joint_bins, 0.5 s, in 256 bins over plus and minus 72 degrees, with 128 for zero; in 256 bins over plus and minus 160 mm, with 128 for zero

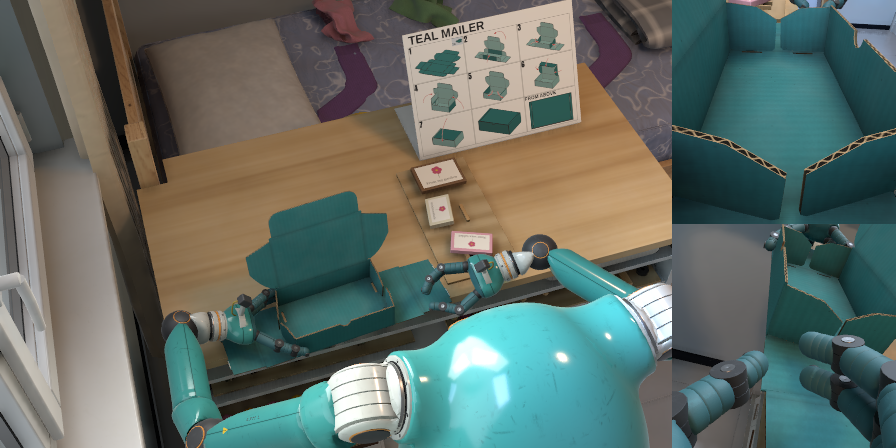R joints 28 37 -26 109 98 -55 7, 387 -9 851, 4 95 -31, 94 7 34, 18, tips 0 -18 145, 12 17 146, -12 17 146. L joints 27 53 -11 74 127 -86 -7, 432 276 830, 1 -95 -30, -100 -1 0, 126, tips 0 80 143, 12 -76 145, -12 -73 146. Torso joints 455. Base. Camera -610 433 2374, 63 -15 -76, -28 -96 -3

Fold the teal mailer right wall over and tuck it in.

99 128 136 139 125 136 41 38 128 128 128 128 128 128 128 128 128 128 128 128 128 128 128 128 254 128 131 127 128 126 128 128 124 127 128 128 128 128
